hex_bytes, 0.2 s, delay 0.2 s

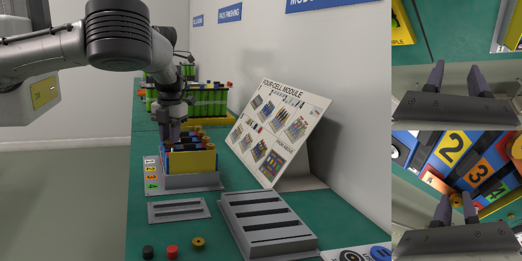R -71 283 780, 0 100 0, 89 0 -45, 23. L -115 174 1097, 0 100 0, -6 0 -100, 46. Base. Camera 1164, 1 32 95, 100 -2 0

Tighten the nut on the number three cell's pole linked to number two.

7FF7FF8047FC7FFD1DD8680080080080080080082D800800800
